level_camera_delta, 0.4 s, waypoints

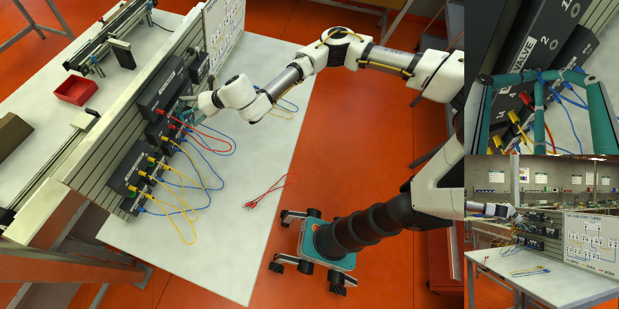R -173 677 544, -69 68 24, 64 73 -23, 9, tips 0 -15 200, 9 1 196, -9 0 197. Base. Camera 899, 2 87 49, 100 -2 0

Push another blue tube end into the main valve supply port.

R501505501516503543505t500497500i502501500m498501500 B500500500
